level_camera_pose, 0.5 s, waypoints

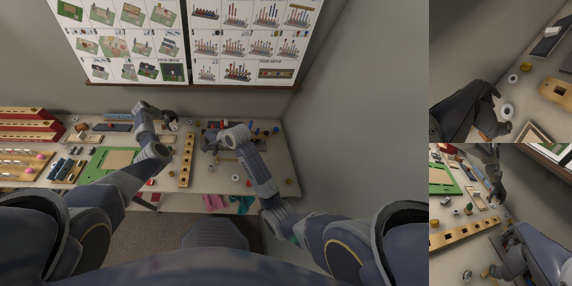R -20 570 355, -12 99 -4, -50 -2 87, 38, tips 15 10 124, 15 83 125, 6 44 74, -9 40 66, -21 39 60. L -248 662 575, 9 99 -4, -41 0 -91, 38, tips 15 -11 124, 15 -83 125, 6 -44 74, -10 -40 66, -21 -39 60. Base. Camera 700, 0 83 56, 100 0 0
R495642339488599496450498587038t500500500i500500500m500500500r500500500l500500500 L438666394509599496459500409038t500500500i500500500m500500500r500500500l500500500 B500500500

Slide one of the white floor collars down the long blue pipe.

R523663315472596493476500597038r500500499 Lr500499499
